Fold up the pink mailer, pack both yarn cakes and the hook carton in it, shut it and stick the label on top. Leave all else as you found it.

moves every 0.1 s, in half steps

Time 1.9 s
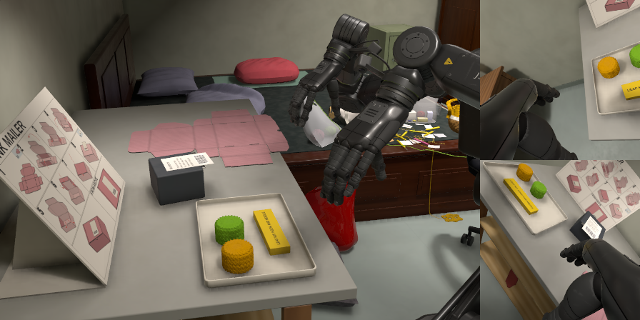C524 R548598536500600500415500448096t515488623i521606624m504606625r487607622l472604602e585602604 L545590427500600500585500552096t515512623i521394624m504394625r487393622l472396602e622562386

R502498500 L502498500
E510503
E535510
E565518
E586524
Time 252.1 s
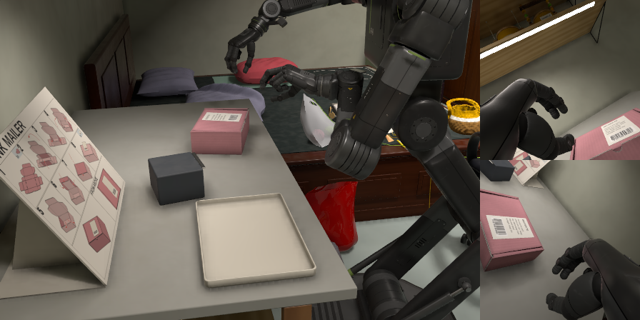C524 R498593654485598491418483446029t515525624i524568626m506569625r490540566l479539560e598534689 L519593582421556525557582493031t515477624i524430626m506430625r490460566l479461560e559604491

R497498497 L501498498
hold
hold
hold
hold
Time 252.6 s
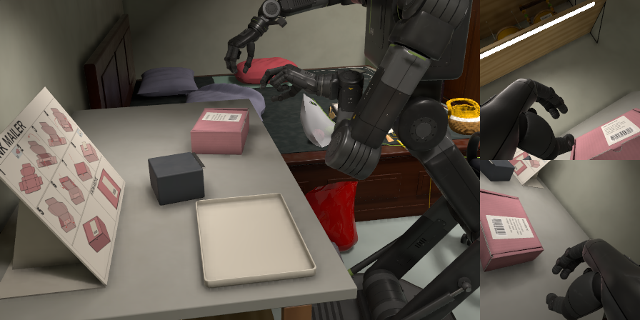C524 R498593654485598491418483445029t515525624i524568626m506569625r490540566l479539560e597534689 L520593582421556525557582493031t515477624i524430626m506430625r490460566l479461560e559604491

hold
hold
hold
hold
hold
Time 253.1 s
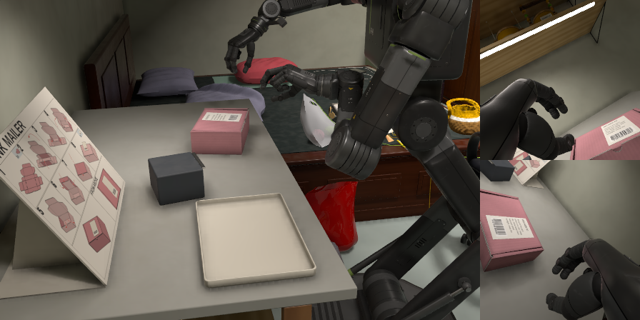C524 R498593654485598491418483445029t515525624i524568626m506569625r490540566l479539560e597534689 L520593582421556525557582493031t515477624i524430626m506430625r490460566l479461560e559604491

done
